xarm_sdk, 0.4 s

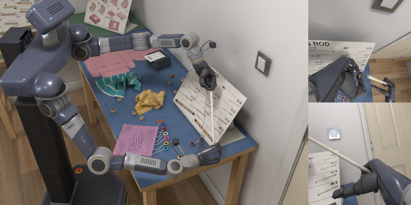R 740 -168 905, 48 78 -40, 80 -20 57, 38, tips 60 -13 115, 20 40 66, 6 40 64, -10 37 59, -15 24 70. L 699 9 1070, 2 -78 -62, -65 -48 58, 10, tips 18 -29 107, 18 -63 108, 7 -45 64, -10 -41 58, -21 -41 52. Base. Camera 560 -1169 1953, -7 77 -63, 100 7 -2
right.set_servo_cartesian([740.4, -167.9, 904.6, 124.7, -45.9, 122.1])
right.set_gripper_position(336)
right.move_thumb(59.8, -13.1, 115.2)
right.move_index(20.0, 39.7, 65.7)
right.move_middle(5.6, 40.0, 64.1)
right.move_ring(-10.4, 36.6, 59.3)
right.move_little(-15.1, 24.5, 70.5)
left.set_servo_cartesian([699.0, 8.6, 1070.3, 137.0, -31.3, -27.8])
left.set_gripper_position(86)
left.move_thumb(17.7, -29.2, 107.0)
left.move_index(18.3, -62.9, 108.1)
left.move_middle(6.6, -44.8, 63.8)
left.move_ring(-10.2, -41.4, 57.5)
left.move_little(-21.2, -40.8, 52.3)
base.move(0.0, 0.0, 0.0)

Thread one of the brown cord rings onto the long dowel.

right.set_servo_cartesian([740.3, -167.7, 904.3, 124.7, -45.9, 122.1])
right.set_gripper_position(332)
right.move_thumb(59.6, -13.1, 115.9)
right.move_index(20.0, 39.6, 65.4)
right.move_middle(5.6, 40.0, 64.0)
right.move_ring(-11.5, 40.2, 58.1)
right.move_little(-12.4, 24.4, 69.1)
left.set_servo_cartesian([708.3, -0.2, 1084.6, 134.0, -30.4, -21.4])
left.set_gripper_position(0)
left.move_thumb(18.1, -32.2, 105.3)
left.move_index(18.8, -58.6, 106.6)
left.move_middle(6.6, -44.4, 64.1)
left.move_ring(-10.4, -41.7, 57.2)
left.move_little(-20.7, -40.8, 52.3)
base.move(0.1, 0.0, 0.0)
